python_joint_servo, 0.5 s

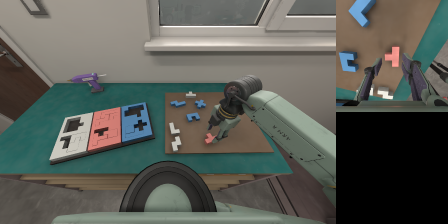R joints 107 97 -73 134 -73 96 100, 483 -205 72, 1 1 -100, -94 -33 -1, 51. Torso joints 592. Base. Head 0 50. Camera 233 0 517, 64 0 -77, 0 -100 0
arm.servo_j([1.873, 1.699, -1.282, 2.345, -1.276, 1.672, 1.743])
arm.gripper.move(0.051)
torso.move(0.592)
base.move(0.000, 0.000, 0.000)
head.move(0.001, 0.875)

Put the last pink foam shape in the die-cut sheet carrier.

arm.servo_j([1.866, 1.673, -1.358, 2.362, -1.343, 1.642, 1.742])
head.move(0.003, 0.873)
